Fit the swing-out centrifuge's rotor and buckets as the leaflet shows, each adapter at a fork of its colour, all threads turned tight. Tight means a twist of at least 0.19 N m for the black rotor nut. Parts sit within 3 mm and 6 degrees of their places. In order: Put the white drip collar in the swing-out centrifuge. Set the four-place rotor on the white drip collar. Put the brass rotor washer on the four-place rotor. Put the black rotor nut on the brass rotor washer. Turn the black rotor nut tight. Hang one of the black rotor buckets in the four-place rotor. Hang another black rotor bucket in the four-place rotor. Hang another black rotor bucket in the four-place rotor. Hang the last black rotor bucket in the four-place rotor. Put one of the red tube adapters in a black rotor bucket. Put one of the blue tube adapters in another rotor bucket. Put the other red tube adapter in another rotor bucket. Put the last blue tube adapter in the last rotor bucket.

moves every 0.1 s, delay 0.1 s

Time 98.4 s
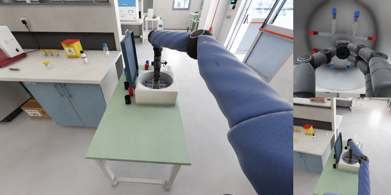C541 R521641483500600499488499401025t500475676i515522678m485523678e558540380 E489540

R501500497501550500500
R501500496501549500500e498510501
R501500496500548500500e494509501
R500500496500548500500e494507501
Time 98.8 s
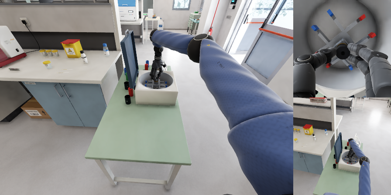C541 R522641482499600500423499436025t500475676i515522678m485523678e561544380 E489540

R500500496500548500500e495507501
R500500496500547500500e495507501
R500500496500547500500e497504500
R500500496501547499500e497504500
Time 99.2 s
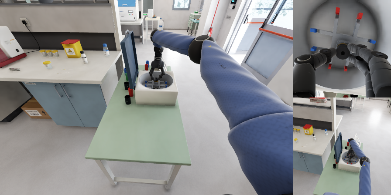C541 R522642482498600500400498502024t500475676i515522678m485523678e563545380 E489540

R500500496500548499500e493508501
R499500496500548500500e493506501
R499500496500547500500e492505501
R499500496500547500500e491506501
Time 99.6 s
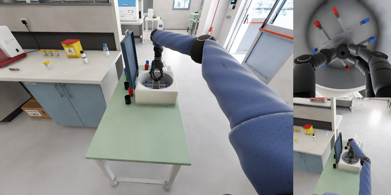C541 R522642482499600501426499567024t500475676i515522678m485523678e564544380 E489540

R499500497500547500500e490505501
R499500497500547499500e488506501
R498500497500547499500e486506501
R498500497500540500500t500512496i500488496m500488495e487503501
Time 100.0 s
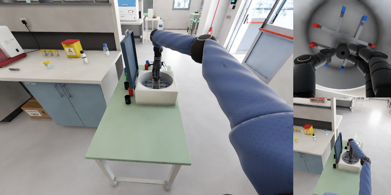C541 R521642482500600501487499599024t500475676i515522678m485523678e564545380 E489540

R499500497500531500500e490498500
R499500497500518500500
hold
hold
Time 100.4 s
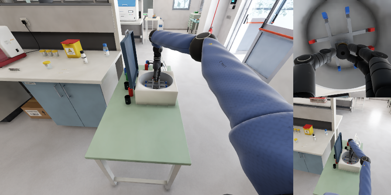C541 R521642482500600501533499594024t500475676i515522678m485523677e563543380 E489540

Rt500510497i500491497m500490497
Rt500504499i500496499m500496499
Rt500499500i500501500m500501500
Rt500498500i500502500m500502500
Rt500497500i500503500m500503500
Rt500496500i500503500m500503500
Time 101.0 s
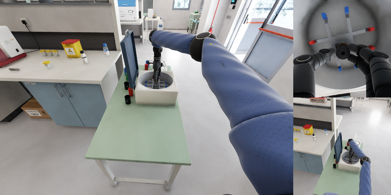C541 R521642481500600501534499594029t500473676i515524678m485525677e563543380 E489540

Rt500498500
hold
R500498498500499500500t500499500i500503500m500501500
R500498498500490500500m500502500e487500501
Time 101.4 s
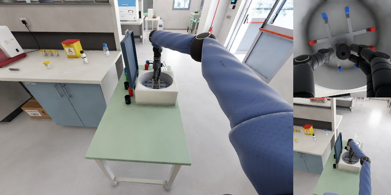C541 R521642481500600501533499594034t500471676i515527678m485527678e563543380 E489540

R501497498499478500500
R500497498499464500500
R500498498499454500500t500499500e489495499
R500498498500449500500
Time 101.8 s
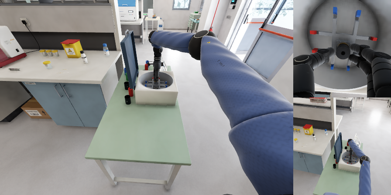C541 R521642481500600500493500600037t500470676i515529678m485529678e562540380 E489540

R500497498500448500500
R500497499500448500500
R500499499500446500500e488491499
R500499499500445500500
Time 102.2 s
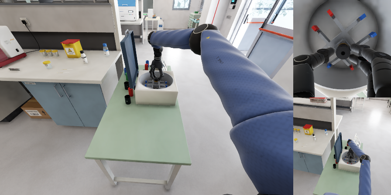C541 R522642482500600500424500565038t500469676i515529678m485529678e561534379 E489540

R500497499500446500500
R500498499500446500500
R500498499500446500500e486488498
R499498499500448500500
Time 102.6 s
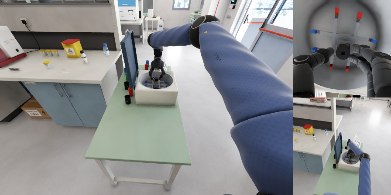C541 R522642482500600500401500487038t500469676i515529678m485529678e559527378 E489540

R499497498500451500500
R499498499500452500500
R499499499500453500500
R499499499500453500500
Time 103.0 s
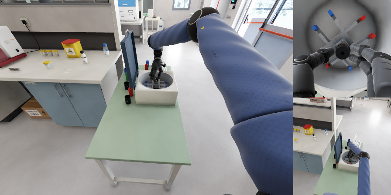C541 R522641482500600499437500422038t500469676i515529678m485529678e555521376 E489540

R499499499500453500500
R498498498500453500500
R498498498500453500500
R499498498500453500500
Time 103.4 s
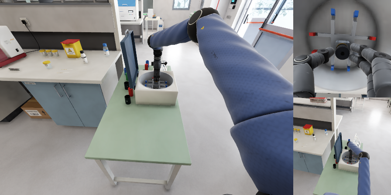C541 R521642482500600500504500400038t500469676i515529678m485529678e555522376 E489540

R499499498500452500500
R499498498500452500500
R499498498500453500500
R499498498500453500500
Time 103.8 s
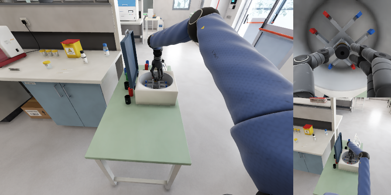C541 R521642482500600500569500428038t500469676i515529678m485529678e555521376 E489540

R499498498500453500500
R499498498500453500500
R499499498500453500500
R499499498500458500500
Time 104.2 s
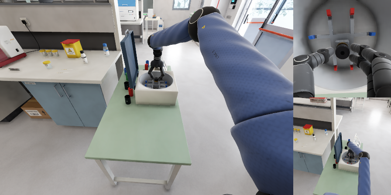C541 R521642482500600500600500491038t500469676i515529678m485529678e556521376 E489540

R500498498500466500500i500499500
R500498498500478500500t500504500i500495500m500496500
R499498498500491500500
Rt500504500i500495500
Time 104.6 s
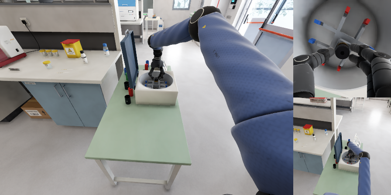C541 R521642482500600500594500534034t500471676i515527678m485528678e556520376 E489540

Rt500504501i500495500m500496501
Rt500504501i500495500m500496501
Rt500499500i500500499m500496500
Ri500500499m500494499
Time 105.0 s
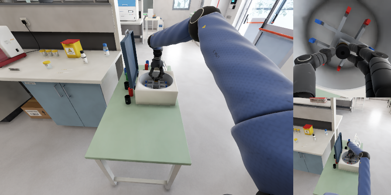C541 R521642482500600500594500534028t500473677i515524679m485524679e556520376 E489540

Rt500506498i500495499m500497499
Rt500511497i500492498m500495498
Rt500512497i500492498m500495498
R500498498500507500500i500492498m500494498e498515504
R500498499500519500500
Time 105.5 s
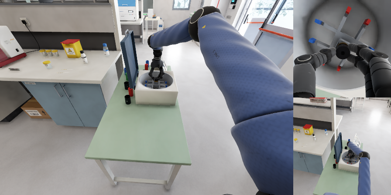C541 R521642482500600500594500533026t500475677i515523678m485523678e556521376 E489540

R500499499500533500500
R500498499500546500500m500493498
R500498499500553500500t500511497i500490497m500492498
R500499499500555500500t500512496m500491497
